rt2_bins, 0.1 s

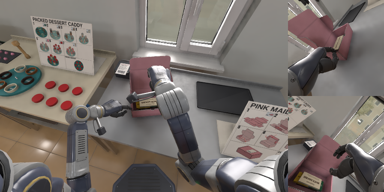R 464 -36 1040, 47 5 -88, 88 9 47, 42, tips 15 19 124, 24 75 125, 6 75 125, -10 40 66, -22 39 60. L 410 128 834, 15 -16 -98, -65 73 -22, 0, tips 33 -78 95, 29 -110 121, 6 -40 64, -10 -37 58, -22 -37 54. Base. Head 0 54. Camera 103 1 1431, 59 0 -81, 0 -100 0

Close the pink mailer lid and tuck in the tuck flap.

0 142 130 137 129 121 129 145 128 128 128 128 128 128 128 128 128 128 128 128 128 128 128 128 128 128 128 128 128 255 128 128 128 128 128 128 128 128 128 128 128 128 128 128 128 128 128 128 128 128
